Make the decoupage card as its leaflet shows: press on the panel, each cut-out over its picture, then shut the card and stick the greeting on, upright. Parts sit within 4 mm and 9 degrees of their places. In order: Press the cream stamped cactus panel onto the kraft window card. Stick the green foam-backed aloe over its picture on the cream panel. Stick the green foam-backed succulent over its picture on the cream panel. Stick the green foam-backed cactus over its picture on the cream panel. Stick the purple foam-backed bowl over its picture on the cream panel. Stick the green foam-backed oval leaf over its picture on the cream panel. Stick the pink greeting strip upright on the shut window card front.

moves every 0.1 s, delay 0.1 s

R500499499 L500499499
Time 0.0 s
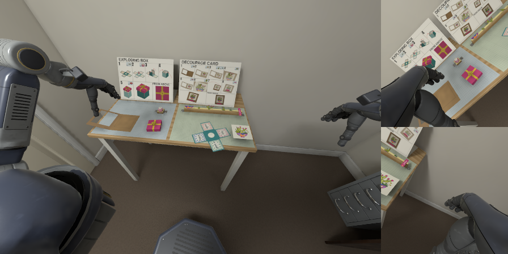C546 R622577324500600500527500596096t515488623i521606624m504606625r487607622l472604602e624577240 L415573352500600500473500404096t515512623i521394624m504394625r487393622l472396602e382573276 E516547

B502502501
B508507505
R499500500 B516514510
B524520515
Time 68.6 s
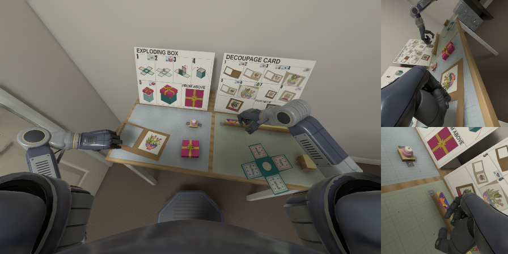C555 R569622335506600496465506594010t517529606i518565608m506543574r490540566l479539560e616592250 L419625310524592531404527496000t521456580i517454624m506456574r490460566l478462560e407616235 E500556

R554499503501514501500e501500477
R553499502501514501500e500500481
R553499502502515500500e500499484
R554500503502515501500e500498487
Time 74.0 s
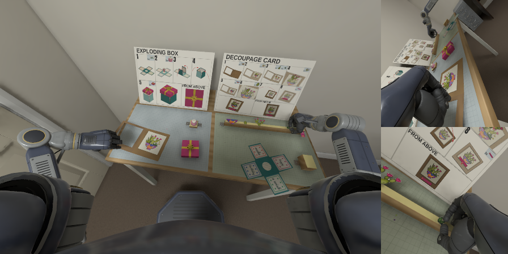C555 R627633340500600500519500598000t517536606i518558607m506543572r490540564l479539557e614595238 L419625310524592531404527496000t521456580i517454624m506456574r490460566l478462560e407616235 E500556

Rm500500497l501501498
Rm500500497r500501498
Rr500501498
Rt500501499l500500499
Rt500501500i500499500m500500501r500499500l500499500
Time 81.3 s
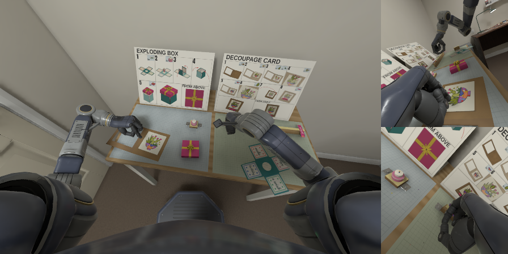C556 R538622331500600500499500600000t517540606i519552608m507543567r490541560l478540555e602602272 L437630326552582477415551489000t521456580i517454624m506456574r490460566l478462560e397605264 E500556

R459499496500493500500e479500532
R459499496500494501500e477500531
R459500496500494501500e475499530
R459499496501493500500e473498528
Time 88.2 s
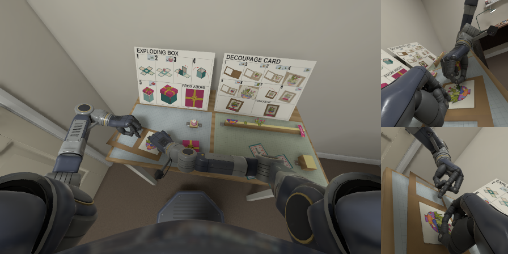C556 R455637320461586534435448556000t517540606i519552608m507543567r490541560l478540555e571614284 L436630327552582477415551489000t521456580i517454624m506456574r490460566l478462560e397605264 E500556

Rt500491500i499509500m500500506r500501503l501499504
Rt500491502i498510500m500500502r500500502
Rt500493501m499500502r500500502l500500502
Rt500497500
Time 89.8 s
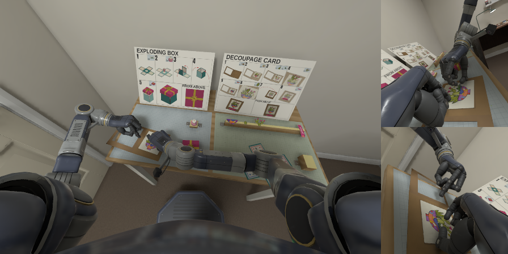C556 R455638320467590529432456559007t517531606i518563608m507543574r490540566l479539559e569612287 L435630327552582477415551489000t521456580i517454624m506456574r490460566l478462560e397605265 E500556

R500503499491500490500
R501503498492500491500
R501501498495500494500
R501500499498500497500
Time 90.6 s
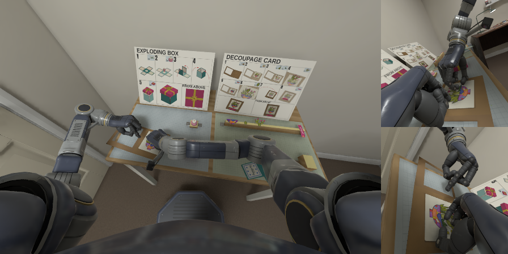C556 R455640319482597516427476564007t517531606i518563608m507543574r490540566l479539559e563604298 L436630327552582477415551489000t521456580i517454624m506456574r490460566l478462560e397605264 E500556

hold
Rt500496500i500504499
R501499499
R502499498
R503499498
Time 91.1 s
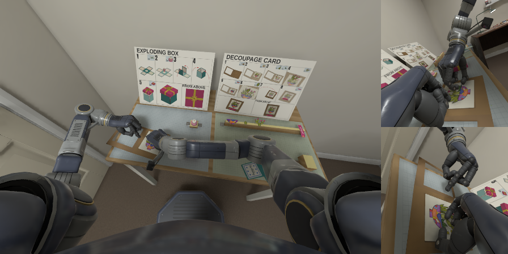C556 R455640319482597516427476564012t517528606i518566607m507543574r490540566l479539559e563604298 L436630327552582477415551489000t521456580i517454624m506456574r490460566l478462560e397605264 E500556

R503498498
R502496498500501500500e500497503
R502494498498504499500
R502493498497508498500
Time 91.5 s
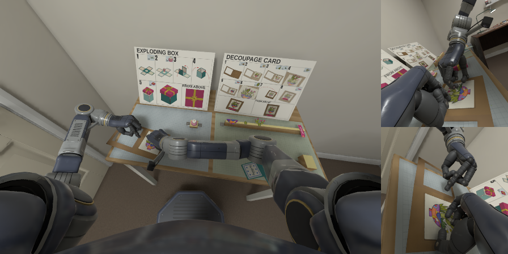C556 R456639319482597516427476564012t517528606i518567607m507543574r490540566l479539559e563603298 L436630327552582477415551489000t521456580i517454624m506456574r490460566l478462560e397605264 E500556

R503493500496512497500
R503494500495515496500
R503494500494515495500
R503494500495515495500
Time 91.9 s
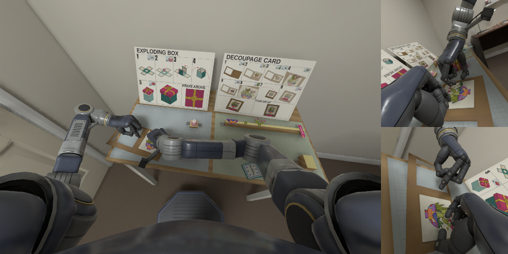C556 R457637319489599512438483577012t517528606i518567607m507543574r490540566l479539559e557604299 L436630327552582477415551489000t521456580i517454624m506456574r490460566l478462560e397605264 E500556

R503494500496513496500
R502495500497510498500e487494505
R501497500498505499500e493495504
hold
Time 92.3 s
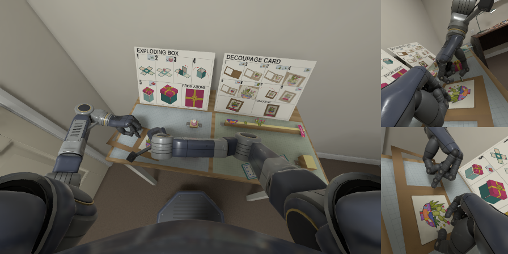C556 R458634319496600506455493589012t517528606i518567607m507543574r490540566l479539559e549602301 L436630327552582477415551489000t521456580i517454624m506456574r490460566l478462560e397605264 E500556

R501500499
hold
L501499499
hold
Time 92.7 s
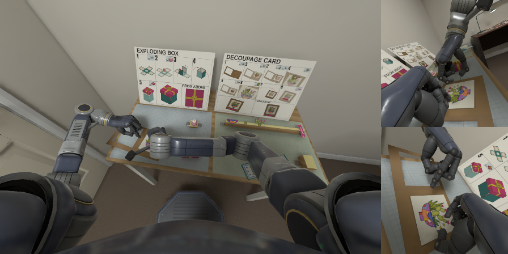C556 R458634319497600506455493589012t517528606i518567607m507543574r490540566l479539559e549602301 L436630327552582477415551489000t521456580i517454624m506456574r490460566l478462560e397605264 E500556

hold
hold
hold
hold
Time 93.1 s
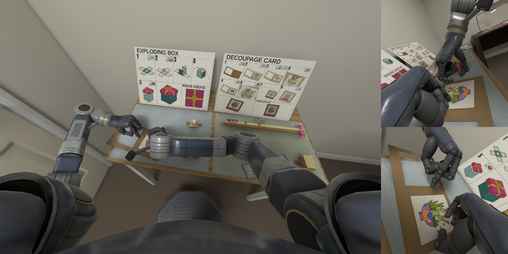C556 R458634319497600506455493589012t517528606i518567607m507543574r490540566l479539559e549602301 L436630327552582477415551489000t521456580i517454624m506456574r490460566l478462560e397605264 E500556

hold
hold
hold
hold
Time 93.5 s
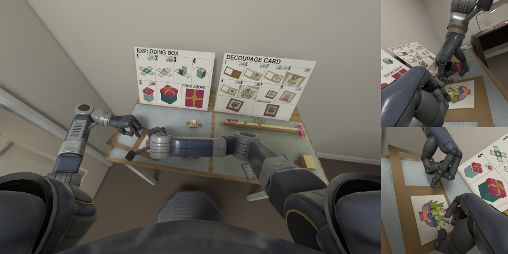C556 R458634319497600506455493589012t518528606i518567607m507543574r490540566l479539559e549602301 L436630327552582477415551489000t521456580i517454624m506456574r490460566l478462560e397605264 E500556

hold
hold
hold
hold
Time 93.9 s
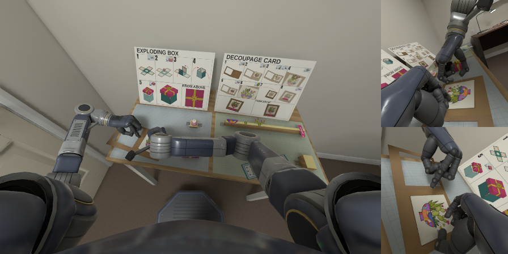C556 R458634319497600506455493589012t517528606i518567607m507543574r490540566l479539559e549602301 L436630327552582477415551489000t521456580i517454624m506456574r490460566l478462560e397605264 E500556

hold
hold
hold
hold
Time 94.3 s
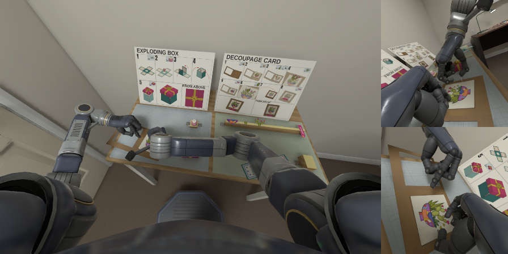C556 R458634319497600506455493589012t517528606i518567607m507543574r490540566l479539559e549602301 L436630327552582477415551489000t521456580i517454624m506456574r490460566l478462560e397605264 E500556

hold
hold
hold
hold
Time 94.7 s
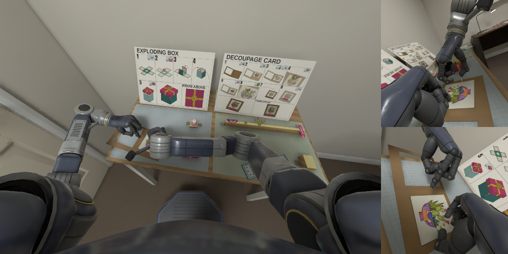C556 R458634319497600506455493589012t518528606i518567607m507543574r490540566l479539559e549602301 L436630327552582477415551489000t521456580i517454624m506456574r490460566l478462560e397605264 E500556

R500500500
R498500502
R497500503
R496500504
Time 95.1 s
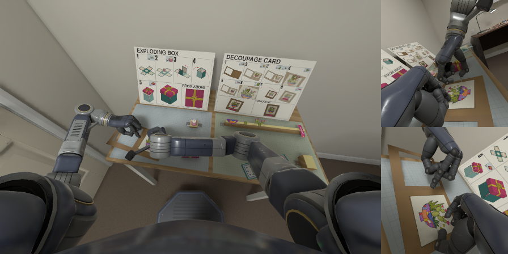C556 R458635320497600506455493589012t517528606i518567607m507543574r490540566l479539559e549602301 L436630327552582477415551489000t521456580i517454624m506456574r490460566l478462560e397605264 E500556

R496500504
R496500503
R496501503
R496501504
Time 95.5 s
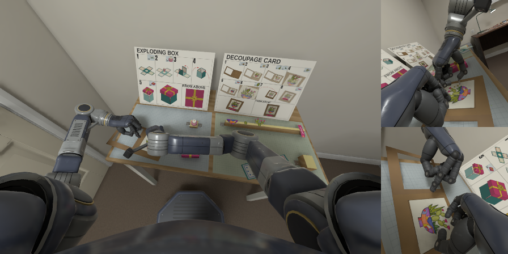C556 R456635321497600506455493589012t518528606i518567607m507543574r490540566l479539559e547601302 L436630327552582477415551489000t521456580i517454624m506456574r490460566l478462560e397605264 E500556

R496500504
R496500504
R496500504
R496500504
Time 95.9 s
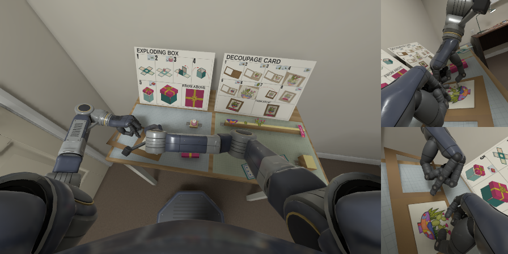C556 R453636323497600506455493589012t517528606i518567607m507543574r490540566l479539559e545600302 L436630327552582477415551489000t521456580i517454624m506456574r490460566l478462560e397605264 E500556

R498501501
R499501499
R499500497
R500500496
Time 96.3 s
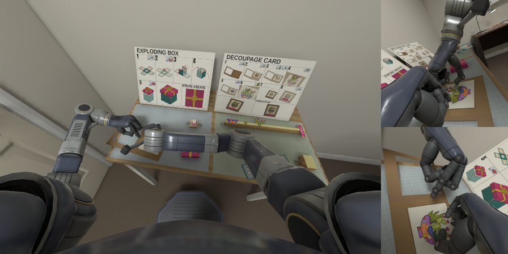C556 R452636325497600506455493589012t517528606i518567607m507543574r490540566l479539559e544600302 L436630327552582477415551489000t521456580i517454624m506456574r490460566l478462560e397605264 E500556

R500500496
R500501496
R501501496
R501501495
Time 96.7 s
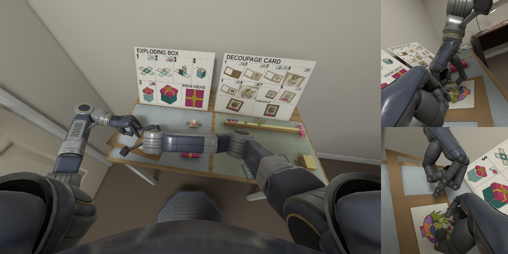C556 R452636323497600506455493589012t517528606i518567607m507543574r490540566l479539559e544600302 L436630327552582477415551489000t521456580i517454624m506456574r490460566l478462560e397605264 E500556

R502501495
R502502495
R502502496
R502502496
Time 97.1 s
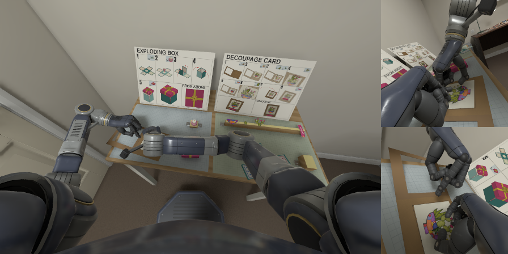C556 R452637322497600506455493589012t518528606i518567607m507543574r490540566l479539559e544601301 L436630327552582477415551489000t521456580i517454624m506456574r490460566l478462560e397605264 E500556

R503502496
R504503497
R505503498
R505502499
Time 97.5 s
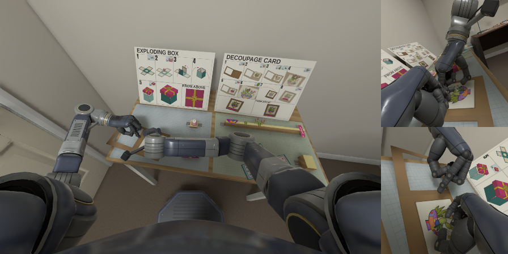C556 R453639320496600506455493589012t517528606i518567607m507543574r490540566l479539559e545602300 L436630327552582477415551489000t521456580i517454624m506456574r490460566l478462560e397605264 E500556

R505501499
R505501500
R505502500e504498502
R504502501e503498502
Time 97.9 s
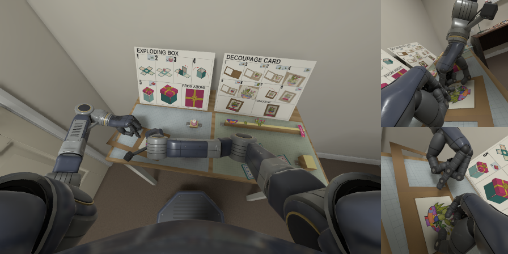C556 R455640321497600506455493589012t517528606i518567607m507543574r490540566l479539559e547603300 L436630327552582477415551489000t521456580i517454624m506456574r490460566l478462560e397605264 E500556

R504501502
R504501501
hold
hold
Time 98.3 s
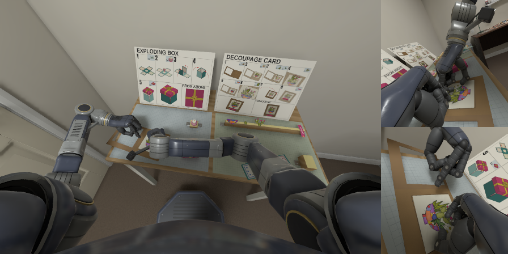C556 R456641321496600506455493589012t517528606i518567607m507543574r490540566l479539559e548603300 L436630327552582477415551489000t521456580i517454624m506456574r490460566l478462560e397605264 E500556

hold
R501498500
R501497500
R500495499500502500500
R499495497500505500500
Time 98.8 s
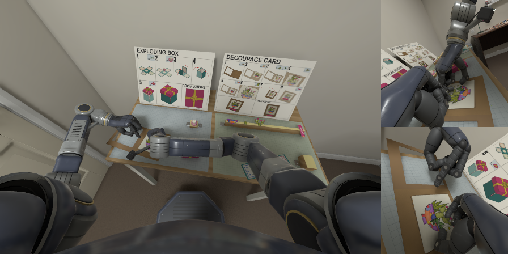C556 R456640321497600506456493589012t517528606i518567607m507543574r490540566l479539559e548603300 L436630327552582477415551489000t521456580i517454624m506456574r490460566l478462560e397605264 E500556

R498497496500509499500
R497498496499513499500
R496499496499515500500
R496500496499516500500
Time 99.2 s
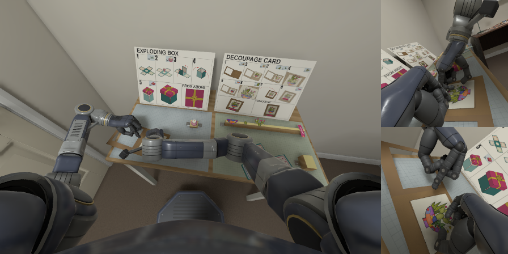C556 R455639320498600505472495596012t518528606i518567607m507543574r490540566l479539559e541603299 L436630327552582477415551489000t521456580i517454624m506456574r490460566l478462560e397605264 E500556

R496500495499516500500
R496499496499515500500
R498500497500512500500
R499500497500508500500
